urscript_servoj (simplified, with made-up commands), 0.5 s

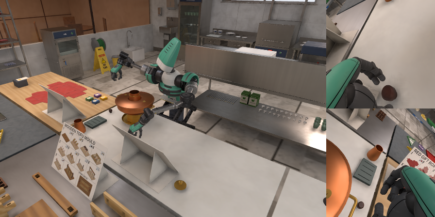R joints 149 69 -99 114 91 -90 48, 482 -267 307, 0 0 -100, 100 -7 0, 8, tips 17 31 107, 18 63 108, 7 44 74, -10 40 66, -21 39 59. L joints 100 29 -88 51 104 -56 -28, 722 168 52, -1 1 -100, -72 69 1, 46, tips 15 -16 124, 23 -77 125, 7 -78 125, -10 -40 66, -21 -39 60. Torso joints 174. Base. Camera 1580 1115 981, -68 -55 -48, -62 78 0
right: servoj([2.5970, 1.2035, -1.7348, 1.9840, 1.5884, -1.5653, 0.8338])
right: rq_move(234)
right: set_thumb([0.017, 0.031, 0.107])
right: set_index([0.018, 0.063, 0.108])
right: set_middle([0.007, 0.044, 0.074])
right: set_ring([-0.010, 0.040, 0.066])
right: set_little([-0.021, 0.039, 0.059])
left: servoj([1.7449, 0.5147, -1.5352, 0.8819, 1.8094, -0.9768, -0.4816])
left: rq_move(133)
left: set_thumb([0.015, -0.016, 0.124])
left: set_index([0.023, -0.077, 0.125])
left: set_middle([0.007, -0.078, 0.125])
left: set_ring([-0.010, -0.040, 0.066])
left: set_little([-0.021, -0.039, 0.060])
set_torso([0.174])
set_base([0.000, 0.000, 0.0000])

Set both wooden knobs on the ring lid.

right: servoj([2.5975, 1.2002, -1.7357, 1.9838, 1.5848, -1.5696, 0.8422])
right: set_thumb([0.017, 0.031, 0.106])
right: set_index([0.017, 0.064, 0.108])
right: set_ring([-0.010, 0.040, 0.065])
right: set_little([-0.022, 0.039, 0.059])
left: servoj([1.7229, 0.4930, -1.5269, 0.8520, 1.8115, -0.9609, -0.4972])
left: rq_move(132)
left: set_ring([-0.010, -0.041, 0.065])
